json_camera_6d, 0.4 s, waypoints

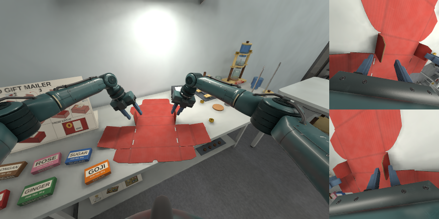R 61 14 660, -33 68 65, 94 23 24, 24. L -158 27 630, 41 71 57, 91 -36 -21, 60. Base. Camera 475, 0 -80 -60
{"right": {"position": [0.061, 0.014, 0.660], "rotation": [-0.011, -0.691, 0.722, 0.943, 0.232, 0.237], "gripper": 0.024}, "left": {"position": [-0.158, 0.027, 0.630], "rotation": [-0.057, -0.605, 0.794, 0.910, -0.358, -0.207], "gripper": 0.060}, "base": [0.000, 0.000, 0.000]}

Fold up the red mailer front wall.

{"right": {"position": [0.061, 0.027, 0.668], "rotation": [-0.042, -0.754, 0.656, 0.998, 0.001, 0.065], "gripper": 0.000}, "left": {"position": [-0.146, 0.070, 0.568], "rotation": [0.266, -0.721, 0.640, 0.943, 0.055, -0.330], "gripper": 0.060}, "base": [0.000, 0.000, 0.000]}
